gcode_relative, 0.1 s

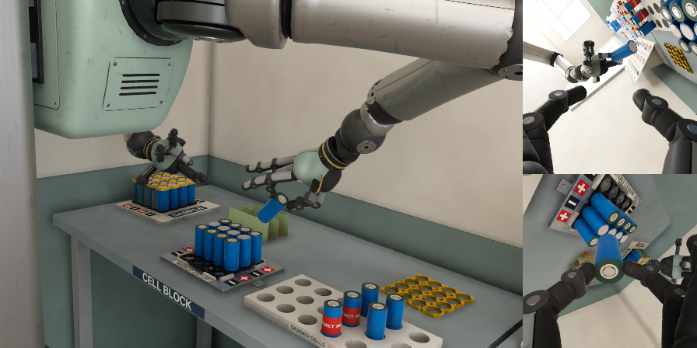R 432 -76 203, 4 72 -69, -66 54 53, 25, tips 0 -23 144, 23 80 145, 0 20 145, -23 84 143. L 427 179 210, -10 -99 -8, 70 -1 -71, 46, tips 0 33 144, 23 -103 129, 0 -31 146, -23 -102 129. Base. Camera -371 -715 511, 73 64 -25, 67 -74 5

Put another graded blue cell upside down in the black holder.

T1 G91 G1 X-2.0 Y9.2 Z1.1 A4.1 B-0.3 C-0.1 S10.4
T2 G91 G1 X-2.6 Y-7.6 Z-0.1 A-1.5 B0.4 C-0.1 S46.5
